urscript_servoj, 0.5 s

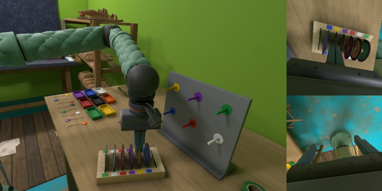R joints 111 27 -80 117 115 -98 94, 542 45 328, 0 0 -100, 0 -100 0, 110. L joints 25 101 -31 113 97 -78 -4, 567 666 78, 6 -2 -100, -37 -93 0, 1. Torso joints 524. Camera 912 441 422, -77 51 -39, 53 85 7
servoj([1.9384, 0.4674, -1.4033, 2.0495, 2.0146, -1.7018, 1.6407]) # right
rq_move(0) # right
servoj([0.4421, 1.7578, -0.5380, 1.9675, 1.6915, -1.3549, -0.0747]) # left
rq_move(253) # left
set_torso([0.524])

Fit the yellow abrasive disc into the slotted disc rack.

servoj([0.4409, 1.7574, -0.5403, 1.9674, 1.6906, -1.3528, -0.0751]) # left
rq_move(225) # left
